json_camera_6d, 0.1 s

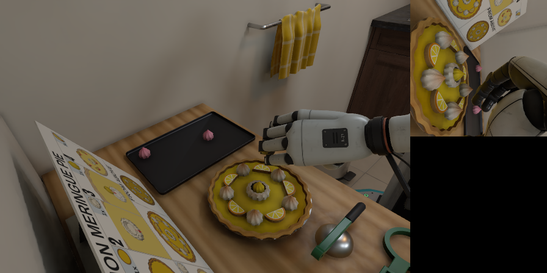R 190 50 609, -13 19 97, -99 -6 -12, 57, tips 22 24 177, 30 102 178, 6 102 178, -18 102 173, -40 105 155. Camera 1370, -6 -80 -60
{"arm": {"position": [0.190, 0.050, 0.609], "rotation": [-0.041, 0.980, -0.194, -0.991, -0.064, -0.115], "gripper": 0.057, "thumb": [0.022, 0.024, 0.177], "index": [0.030, 0.102, 0.178], "middle": [0.006, 0.102, 0.178], "ring": [-0.018, 0.102, 0.173], "little": [-0.040, 0.105, 0.155]}}

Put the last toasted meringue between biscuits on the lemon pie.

{"arm": {"position": [0.213, 0.009, 0.588], "rotation": [-0.042, 0.980, -0.192, -0.992, -0.064, -0.111], "gripper": 0.051, "thumb": [0.021, 0.029, 0.177], "index": [0.030, 0.103, 0.178], "middle": [0.006, 0.102, 0.178], "ring": [-0.018, 0.103, 0.173], "little": [-0.040, 0.106, 0.155]}}
